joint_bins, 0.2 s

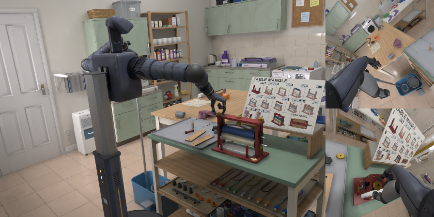R joints 52 87 -74 124 36 -67 87, 437 -433 234, 0 -1 -100, 82 -57 0, 21, tips 16 21 124, 15 72 125, 6 43 71, -10 41 62, -22 39 56. L joints 75 83 -38 128 86 -94 42, 409 345 512, 0 1 -100, -100 0 0, 75, tips 15 -2 125, 24 -92 125, 6 -92 126, -10 -40 66, -21 -40 59. Torso joints 904. Base. Camera -815 -1355 701, 63 73 -26, 74 -67 -8

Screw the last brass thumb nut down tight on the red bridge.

123 144 128 119 152 188 52 55 128 128 128 128 128 128 128 128 128 128 128 128 128 128 129 128 128 128 129 128 128 128 200 128 128 128 128 128 128 128 128 128 128 128 128 128 128 128 128 128 128 128
